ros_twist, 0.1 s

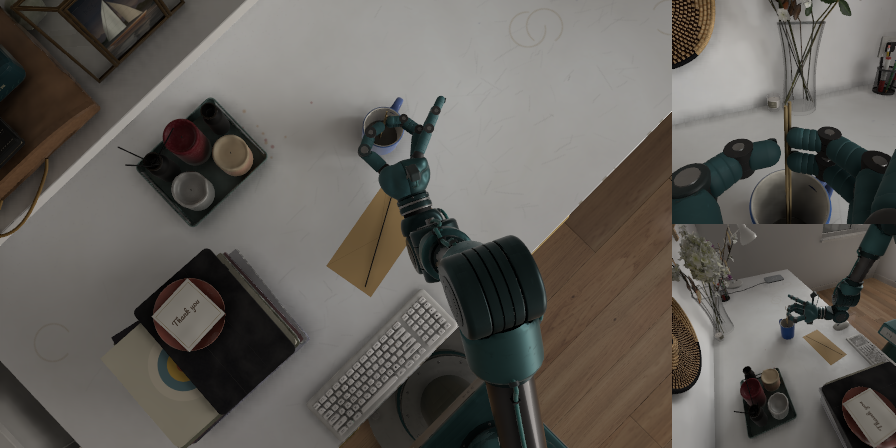R 635 -287 164, 91 -42 0, -42 -91 0, 4, tips 0 -12 128, 35 101 131, 12 10 131, -12 10 131, -35 101 131. Camera 500 -31 1341, 5 -5 -100, -70 -71 0

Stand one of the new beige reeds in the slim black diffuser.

twist: {linear: {x: -0.003, y: -0.009, z: 0.000}, angular: {x: 0.00, y: 0.00, z: 0.00}}
gripper: {position: 0.000}
thumb: {thumb_x: 0.000, thumb_y: 0.000, thumb_z: 0.000}
index: {index_x: 0.000, index_y: 0.000, index_z: 0.000}
middle: {middle_x: 0.000, middle_y: 0.000, middle_z: 0.000}
ring: {ring_x: 0.000, ring_y: 0.000, ring_z: 0.000}
little: {little_x: 0.000, little_y: 0.000, little_z: 0.000}
